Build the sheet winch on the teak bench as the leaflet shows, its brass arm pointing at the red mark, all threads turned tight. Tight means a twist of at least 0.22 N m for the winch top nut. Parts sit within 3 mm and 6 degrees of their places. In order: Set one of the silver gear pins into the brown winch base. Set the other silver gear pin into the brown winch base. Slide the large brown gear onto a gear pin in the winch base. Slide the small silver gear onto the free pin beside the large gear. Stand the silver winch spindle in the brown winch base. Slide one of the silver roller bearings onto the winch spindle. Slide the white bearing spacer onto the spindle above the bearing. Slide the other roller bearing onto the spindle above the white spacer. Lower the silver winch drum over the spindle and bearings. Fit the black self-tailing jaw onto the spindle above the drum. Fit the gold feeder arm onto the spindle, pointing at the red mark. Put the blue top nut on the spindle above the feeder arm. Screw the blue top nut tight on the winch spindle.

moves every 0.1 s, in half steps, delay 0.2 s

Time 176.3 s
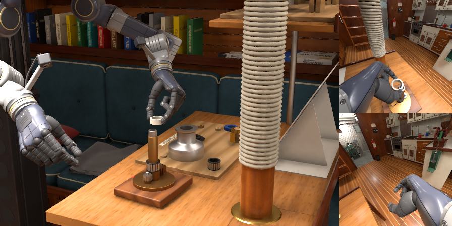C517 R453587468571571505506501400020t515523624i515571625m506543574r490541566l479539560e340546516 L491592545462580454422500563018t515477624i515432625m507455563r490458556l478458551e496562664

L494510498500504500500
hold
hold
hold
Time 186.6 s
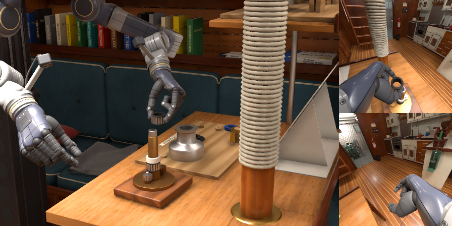C517 R453587468571571505506501400020t515523624i515571625m506543574r490541566l479539560e340546516 L491591544467580450417500555020t515478624i515430625m507455562r490457556l478458550e497560663

L492510499
hold
hold
hold
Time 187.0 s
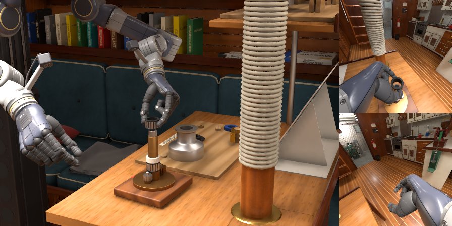C517 R453587468571571505506501400020t515523624i515571625m506543574r490541566l479539559e340546516 L489593543467580450417500555020t515478624i515430625m507455562r490457556l478458550e496562661

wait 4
L500500504496500500500
L500502504492500502500
L498508504
L498514504
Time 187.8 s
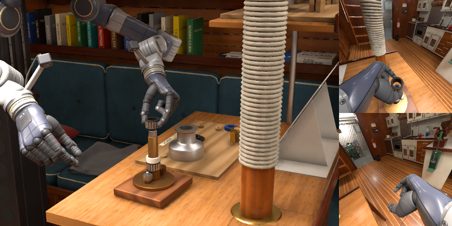C517 R453587468571571505506501400020t515523624i515571625m506543574r490541566l479539559e340546516 L489594543466578448417501555020t515478624i515430625m507455562r490457556l478458550e496563663

L498518504
L498518502
L500518502e498502500
L498520504
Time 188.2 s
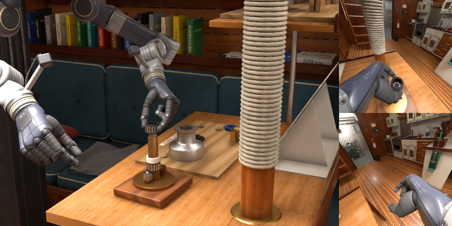C517 R453587468571571505506501400020t515523624i515571625m506543574r490541566l479539559e340546516 L489597543466578447417501555020t515478624i515430625m507455562r490457556l478458550e494566663

L498524504
L498532504
L500542502
L500550502e488520501
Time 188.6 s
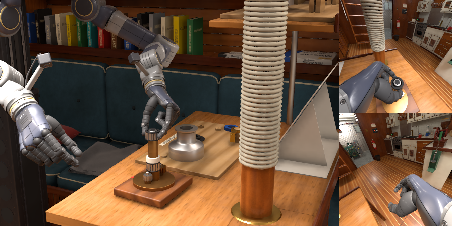C517 R453587468571571505506501400020t515523624i515571625m506543574r490541566l479539559e340546516 L489603543466578447417501555020t515478624i515430625m507455562r490457556l478458550e493568664

L498540502e490514501
L498526504e492510500
L498516504
L498510504
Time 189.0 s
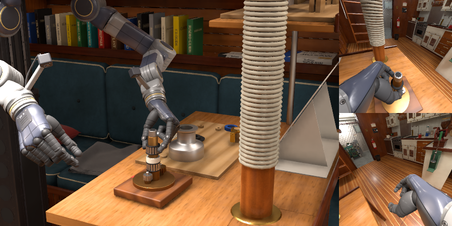C517 R453587468571571505506501400020t515523624i515571625m506543574r490541566l479539560e340546516 L489612543466578447417501555020t515478624i515430625m507455562r490457556l478458550e490572664

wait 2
Lt501487497i502513497
Lt500496499i500504499
L500498502t500501500i500499500
Lt500502500i500498500
Lt500503500i500497500
Lt500504500i500496500
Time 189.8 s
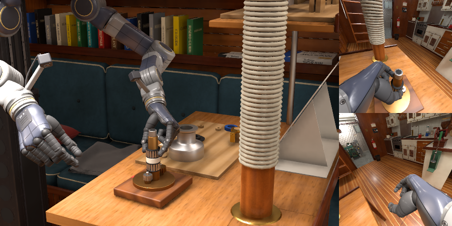C517 R453587468571571505506501400020t515523624i515571625m506543574r490541566l479539560e340546516 L489614543466578447417501555023t515479624i514428625m507455562r490457556l478458550e490572664

Lt500506500i500494500m500501505r500502504l501502502
Lm500501506r500501504l500502505
Lm499499507r500502507l500501504
Lm499500506r500500504l500501506
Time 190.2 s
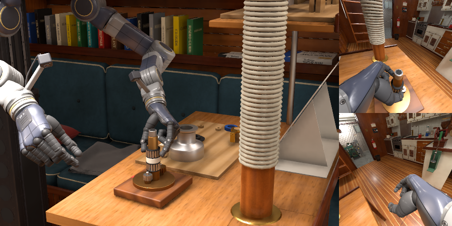C517 R453587468571571505506501400020t515523624i515571625m506543574r490541566l479539559e340546516 L489614543466578447417501555031t515485624i515422625m507456566r490458559l479460553e490572664

Lm500500505r500500503
Lm500501504r500500502l501500504
Lr500500502l501500502
hold
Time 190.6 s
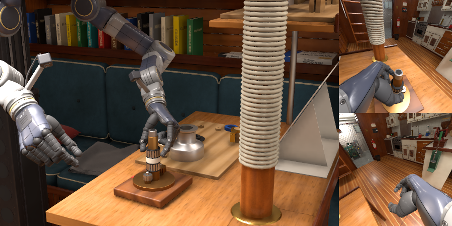C517 R453587468571571505506501400020t515523624i515571625m506543574r490541566l479539559e340546516 L489614543466578447417501555032t515486624i515421625m506456574r490459564l479461559e490572664

Lr500501501
Lr500501501
hold
Lr500500501
hold
L500494506
L511482523
L525470547498500500500
L537462572e518470571
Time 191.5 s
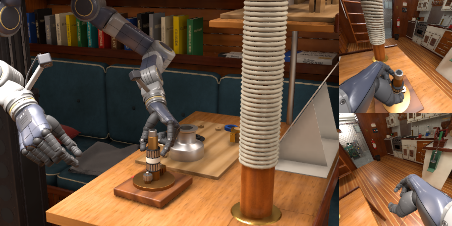C517 R453587468571571505506501400020t515523624i515571625m506543574r490541566l479539559e340546516 L491612545466578447417501555032t515486624i515421625m506456574r490460566l479461560e490572666

L544460593498502502500e518458591
L549466609496502502500e508454604
L549474613496500504500e499450608
L547480615496500504500e494438603
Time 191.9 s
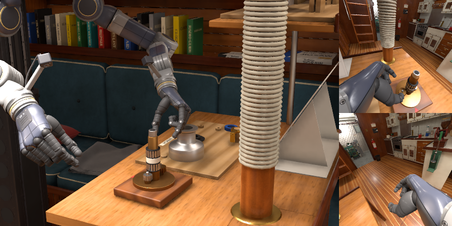C517 R453587468571571505506501400020t515523624i515571625m506543574r490541566l479539559e340546516 L500604564465576446417502555032t515486624i515421625m506456574r490460566l479461560e493564685

L547484615496502504500e488428599
L547490615e480432589
L547494611496500502500e465460578
L540500596496500502500
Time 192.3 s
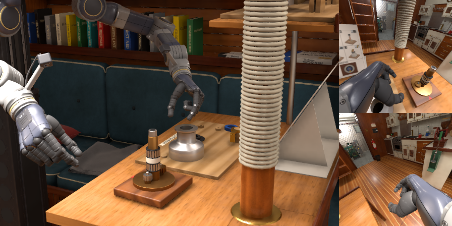C517 R453587468571571505506501400020t515523624i515571625m506543574r490541566l479539560e340546516 L511601589463574444417501555032t515486624i515421625m506456574r490460566l479461560e490551708

L531506574498502502500
L517514549498502502500
L508522530
L503520512
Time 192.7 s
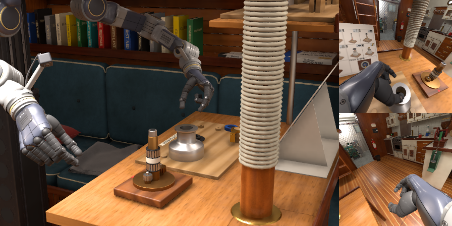C517 R453587468571571505506501400020t515523624i515571625m506543574r490541566l479539560e340546516 L518602605462572442417501555032t515486624i515421625m506456574r490460566l479461560e480555718

L498516504500500502500
L496510500
hold
hold
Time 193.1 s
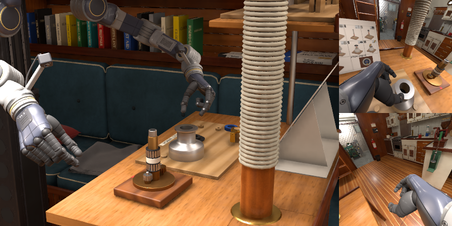C517 R453587468571571505506501400020t515523624i515571625m506543574r490541566l479539559e340546516 L518606607461572442417500556032t515486624i515421625m506456574r490460566l479461560e477558718

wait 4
L498498500
hold
hold
hold
Li501498501m500500501
Lt500506501i502491501m500499511
Lt500515501i505484501m499486535
Lt500522500i505478499m499463547
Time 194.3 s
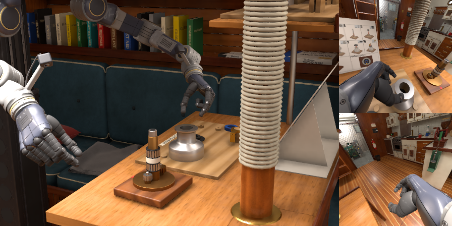C517 R453587468571571505506501400020t515523624i515571625m506543574r490541566l479539559e340546516 L518606606461572442417500556033t515486624i515420626m506457575r490460566l479461560e478558718

Lt500520498i506485499m500443538
Li505490498m501451517
Lm501471502
hold
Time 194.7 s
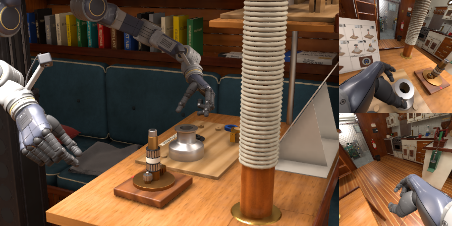C517 R453587468571571505506501400020t515523624i515571625m506543574r490541566l479539560e340546516 L518606606461572442417500556090t515509624i521397625m505412626r490460566l479461560e478558718

hold
L496522496t500496501i500505501m500505500e501510492
L493546490e499524484
L489556485t500494501i500506500e497534478
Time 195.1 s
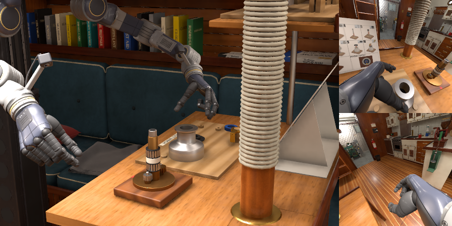C517 R453587468571571505506501400020t515523624i515571625m506543574r490541566l479539559e340546516 L518606606461572442417500555096t515512623i524395624m506394625r490460566l479461560e478559717

L487556481t500494501i500505500m500505500e499532478
L485544481t500494501i500501500m500502500
L485528481t500497500i500501500m500503500
L487516485t500496500i500503500
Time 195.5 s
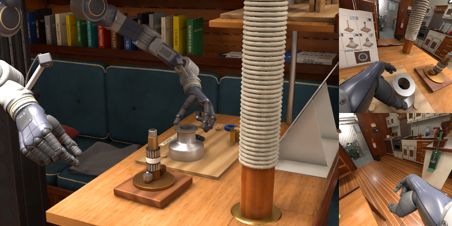C517 R453587468571571505506501400020t515523624i515571625m506543574r490541566l479539559e340546516 L516619602461572442417500556087t515505625i524403625m506402625r490460566l479461560e477566713

L489510489t500490501i500507501m500505500r500500497l500500498
Lt500501500i501500500m501501500r500501500l500499500
Li500498500r500500501l500500501
Lm500498500l500500501
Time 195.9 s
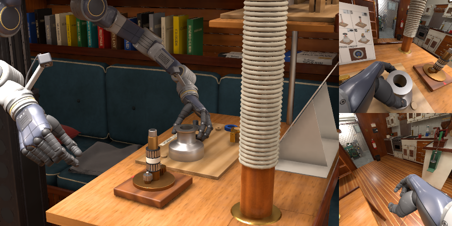C517 R453587468571571505506501400020t515523624i515571625m506543574r490541566l479539560e340546516 L514622599461572442417500556076t515497625i524407626m506405625r490460565l479461559e478567711

hold
Lt500498500i500503500m500504500
Lt500490500i500511500m500512500
Li500511500m500512500
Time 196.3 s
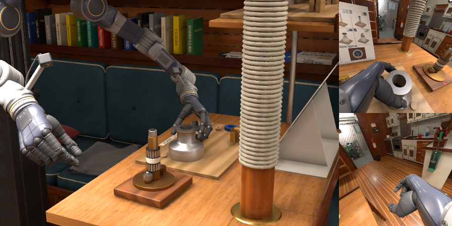C517 R453587468571571505506501400020t515523624i515571625m506543574r490541566l479539559e340546516 L514622599461572442417500556082t515502625i524405626m506404625r490460566l479461560e478567711

Lt500491500i500511500m500512500
Lt500491500i500511500
Lt500491500i500504500m500505500
Lt500501500i500500499m500501500
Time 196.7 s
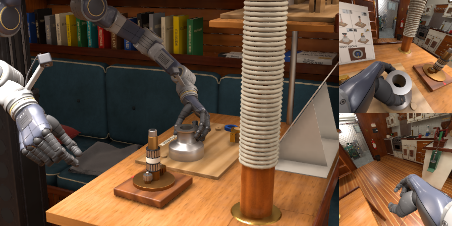C517 R453587468571571505506501400020t515523624i515571625m506543574r490541566l479539559e340546516 L514622599461572442417500556057t515491625i524418626m506419625r490460566l479461560e478567711

Lt501487499i499506499m500507498r500500498l500500499
Lt502471495i499515498m500515496r500500497l501500497
Lt503459489i498521497m499521494
Lr500500497l501499497
Lt503457487i498523495m499523493r500500497l501500497
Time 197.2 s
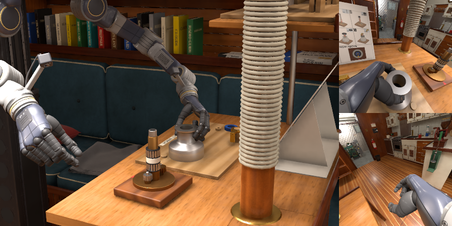C517 R453587468571571505506501400020t515523624i515571625m506543574r490541566l479539559e340546516 L514622599461572442417500556051t515488625i523421625m506421625r490460564l479461557e478567711

hold
Lt504459488i499522496r500500497l500500498
Lt503463490i499519496m500520494l500500498
Lt502469494i499516498m500517496r500500497l500500498
L498490502t502474495i499513498m500514496l500499498
L498478502t501477496i499512499m499513497r499499498
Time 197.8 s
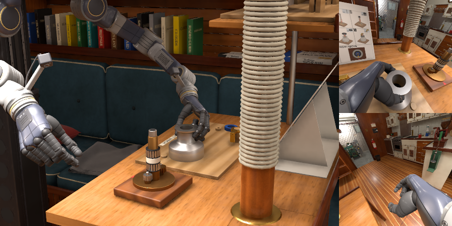C517 R453587468571571505506501400020t515523624i515571625m506543574r490541566l479539559e340546516 L514622599461572442417500555051t515488624i524422625m506422625r491460559l479461553e478567711

L498452496t502479497i499511499m499512497e522460507
L495430490500496498500t503478497l500499499e533440508
L491408479500490500500t504473495i499513498m500514496r500499499e526452504
L488398467498486500500t505465492i499516497m500517495l500499499e516478495
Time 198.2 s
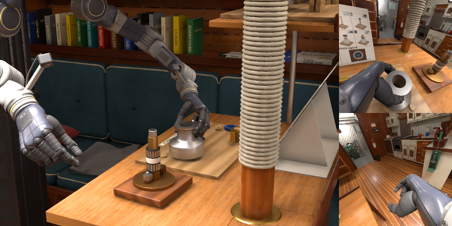C517 R453587468571571505506501400020t515523624i515571625m506543574r490541566l479539559e340546516 L514616598462572442417500555052t513489624i524422625m506422625r490459557l479459552e482559713

L487398447498482500500t505461491i499518497m500519495r500498499e516508473
L486402431500476500500t505460490i498519497m500520495e523530444
L485412419500470500500i498518497m499519495e531540418
L482422411498466500500t505464492i498516497m499518495e539532393
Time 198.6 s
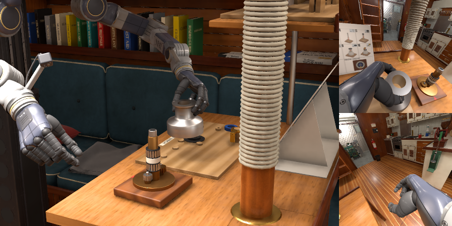C517 R453587468571571505506501400020t515523624i515571625m506543574r490541566l479539560e340546516 L511595588469572438411500545051t514489624i524423625m506422625r490458556l478458551e486559707

L470436406498464500500t505467493i499515497m499516495e540524371
L456446405498462500500t505471495i499513498m500514496e535510354
L442464405498460500500t504473495i500512498m500513496e524500340
L432480410500460500500t503474496i500511499m500512497e506496335
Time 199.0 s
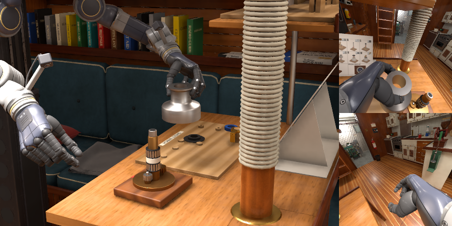C517 R453587468570571505506501400020t515523624i515571625m506543574r490541566l479539559e340546516 L507579568486572432402500521052t514489624i523423625m505423625r490457556l478458551e494564680

L433494426500464500500e489494352
L444502443500470500500t503473496m500513497e479492383
L462506462498478500500t503472495i499513498e479494417
L473510478498484500500t504470495m500514497e481498445
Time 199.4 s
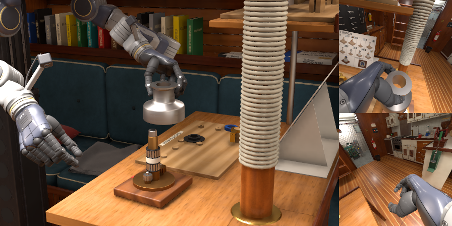C517 R453587468571571505506501400020t515523624i515571625m506543574r490541566l479539559e340546516 L494576549505572431400500493052t515489624i524422625m506423625r490457556l478458551e493563649

L483512489500490500500t504468494i499514498m500515496e486500467
L492512495500494500500t504467493i499515497
L496508500
Lt504468494
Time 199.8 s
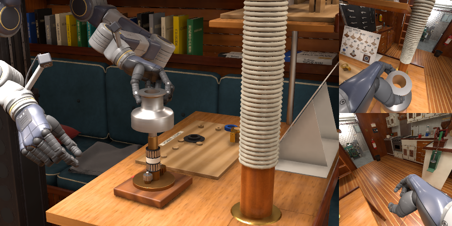C517 R453587468571571505506501400020t515523624i515571625m506543574r490541566l479539560e340546516 L489579544513572432402500482052t515489624i524422625m506423625r490457556l478458551e489564641

hold
Lt504469494i499514498
hold
Lt503470495i499513498m500514496
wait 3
